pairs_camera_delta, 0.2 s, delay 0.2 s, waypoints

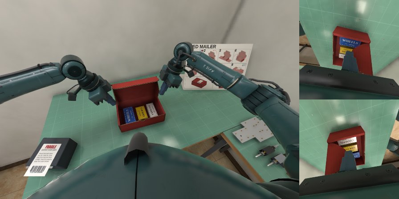R 61 -36 540, -32 70 64, 29 71 -64, 0. L -167 14 495, 32 54 77, -29 -72 63, 0. Base. Head -5 49. Camera 550, 0 -66 -75

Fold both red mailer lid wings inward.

R: position x=-10 y=+0 z=+0 rotation rx=+0.2 ry=-0.3 rz=-0.2 grip=+2 | L: position x=+10 y=+0 z=+0 rotation rx=-0.4 ry=+0.4 rz=+0.1 grip=+2 | base forward=+0 left=+0 turn_left=+0.0 | head pan=+0.1 tilt=+0.0
